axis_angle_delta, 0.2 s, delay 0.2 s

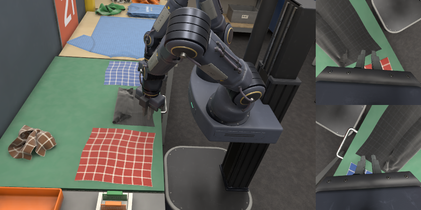R 362 -120 789, 5 11 -99, 78 62 11, 16. L 363 102 789, 5 -11 -99, -77 63 -11, 16. Base. Camera 384 875 1443, -6 -79 -61, -100 2 7

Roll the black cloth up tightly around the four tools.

right position: -1.2 0.6 -0.7; rotation: -0.67 0.31 0.67 9.4
left position: -1.1 -0.6 -0.7; rotation: 0.70 0.31 -0.64 9.5
base: 0.0 0.0 0.0
